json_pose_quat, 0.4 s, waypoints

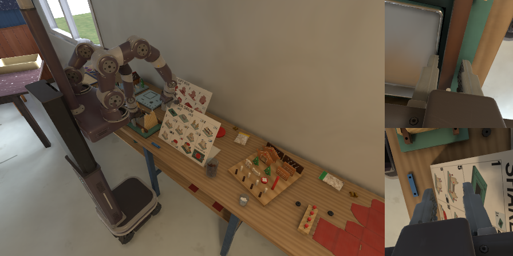R 397 -188 254, 0 31 -95, 100 0 0, 36. L 294 50 52, 0 0 -100, -100 1 0, 28. Base. Camera -300 -1008 993, 58 49 -65, 65 -76 0
{"right": {"position": [0.397, -0.188, 0.254], "rotation": [0.112, -0.699, -0.698, -0.112], "gripper": 0.036}, "left": {"position": [0.294, 0.050, 0.052], "rotation": [0.000, -0.705, 0.709, 0.000], "gripper": 0.028}, "base": [0.000, 0.000, 0.000]}

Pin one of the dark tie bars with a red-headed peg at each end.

{"right": {"position": [0.396, -0.188, 0.254]}, "left": {"position": [0.255, 0.050, 0.181]}}
